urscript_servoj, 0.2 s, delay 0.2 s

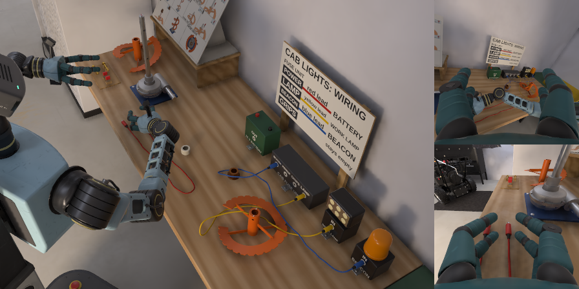R joints 33 0 -28 64 74 -47 25, 606 93 50, 38 87 -33, 92 -40 0, 28, tips 19 -22 131, 19 22 131, -19 22 131, -19 -22 131. L joints 18 50 -2 141 -97 45 -77, 436 90 361, 53 -84 -7, -79 -53 31, 112, tips 19 66 131, 19 -66 131, -19 -66 131, -19 66 131. Torso joints 616. Base. Camera -326 -784 1180, 60 35 -72, 51 -86 1
servoj([0.5834, -0.0041, -0.4895, 1.1104, 1.2969, -0.8134, 0.4320]) # right
rq_move(191) # right
set_thumb([0.019, -0.022, 0.131]) # right
set_index([0.019, 0.022, 0.131]) # right
set_middle([-0.019, 0.022, 0.131]) # right
set_ring([-0.019, -0.022, 0.131]) # right
servoj([0.3116, 0.8670, -0.0342, 2.4537, -1.6882, 0.7877, -1.3401]) # left
rq_move(0) # left
set_thumb([0.019, 0.066, 0.131]) # left
set_index([0.019, -0.066, 0.131]) # left
set_middle([-0.019, -0.066, 0.131]) # left
set_ring([-0.019, 0.066, 0.131]) # left
set_torso([0.616])
set_base([0.000, 0.000, 0.0000])

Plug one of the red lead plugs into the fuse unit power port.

servoj([0.5889, -0.0143, -0.4863, 1.0798, 1.3095, -0.8052, 0.4011]) # right
set_ring([-0.019, -0.023, 0.131]) # right
servoj([0.3114, 0.8664, -0.0342, 2.4529, -1.6866, 0.7874, -1.3422]) # left
set_base([0.000, 0.000, -0.0002])
